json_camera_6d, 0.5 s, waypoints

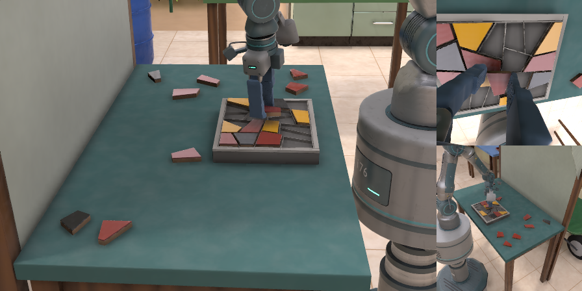R 109 -98 1359, 11 80 59, 40 -58 71, 43. Base. Camera 604, -2 -89 -45
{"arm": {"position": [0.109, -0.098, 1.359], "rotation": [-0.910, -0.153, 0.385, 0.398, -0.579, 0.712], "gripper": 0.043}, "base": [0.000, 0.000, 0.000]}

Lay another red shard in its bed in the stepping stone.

{"arm": {"position": [0.135, -0.114, 1.414], "rotation": [-0.950, -0.112, 0.291, 0.298, -0.605, 0.738], "gripper": 0.039}, "base": [0.000, 0.000, 0.000]}
